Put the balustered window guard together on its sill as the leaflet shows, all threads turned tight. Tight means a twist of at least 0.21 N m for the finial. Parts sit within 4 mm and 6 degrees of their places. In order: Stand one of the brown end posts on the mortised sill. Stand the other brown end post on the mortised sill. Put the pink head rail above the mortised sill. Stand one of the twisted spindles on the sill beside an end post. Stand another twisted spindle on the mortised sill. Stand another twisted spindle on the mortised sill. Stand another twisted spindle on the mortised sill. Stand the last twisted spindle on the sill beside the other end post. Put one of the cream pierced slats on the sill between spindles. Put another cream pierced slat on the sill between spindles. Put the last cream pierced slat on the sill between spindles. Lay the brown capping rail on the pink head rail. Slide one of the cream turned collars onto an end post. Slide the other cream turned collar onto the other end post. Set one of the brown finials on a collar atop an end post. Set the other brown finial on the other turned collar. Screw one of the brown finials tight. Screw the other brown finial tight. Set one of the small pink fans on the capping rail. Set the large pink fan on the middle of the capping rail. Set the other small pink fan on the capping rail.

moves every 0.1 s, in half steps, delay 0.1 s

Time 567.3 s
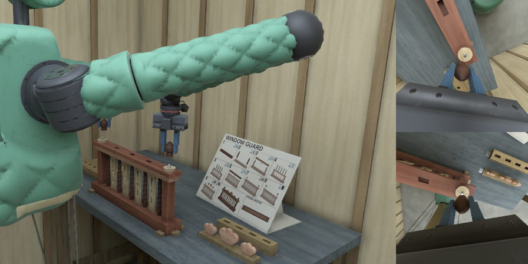C512 R482592583500600500598500479031e559492493 L407593671500600501400500493031e282526685

R499498497500412500500e503510505 L498496487499450502500
R501498498500432500500 L500496494500434500500
R499498497500466500500 L499496496500426500500
R499498496 L499496497500424500500
L501496498502426501500e506494506
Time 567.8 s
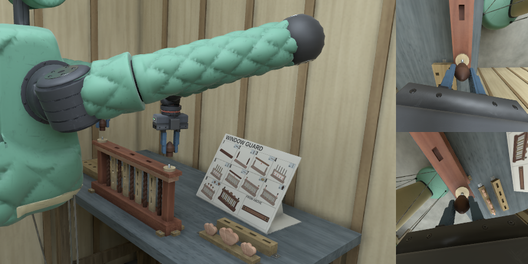C512 R482592583500600499591500542031e559494493 L407592667500600499419499441031e282527685

R499496496502500501500 L499496496502444501500
L501496496500474500500
L501498498500494500500
R501498498
hold
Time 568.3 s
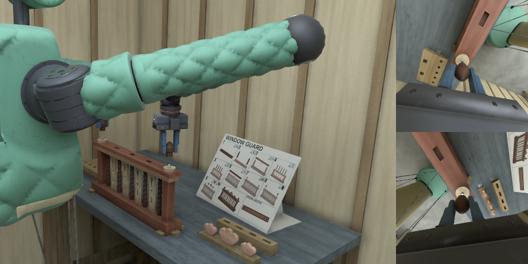C512 R482592583500600500591500542031e560494492 L407592667500600500443500418031e282526685

R501502498 L499502496501500498500
R501508496 L499512496503500499500
R501518496500498500500 L499520497503500499500
R501526496 L499526496
R499526497e503516516 L499526497
